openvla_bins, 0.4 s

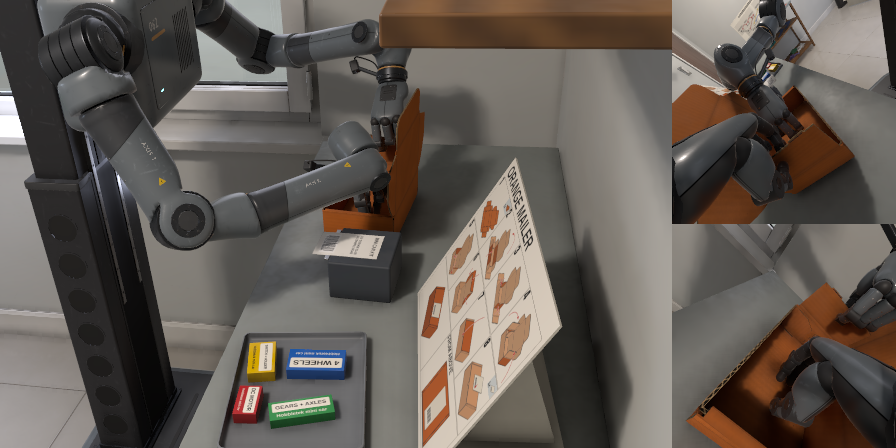R 67 -21 1533, 14 88 46, 26 -48 84, 25, tips 17 25 123, 25 64 124, 6 69 125, -13 40 67. L 112 -160 1594, 19 85 49, 24 -52 82, 0, tips 17 -39 109, 24 -53 109, 6 -45 63, -14 -43 57. Base. Camera 778, -5 -86 -50

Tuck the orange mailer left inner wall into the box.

128 128 129 128 128 128 77 128 128 128 129 132 129 128 128 128 128 128 128 128 129 129 128 128 128 94 120 176 155 132 79 155 128 106 173 128 130 133 128 128 128
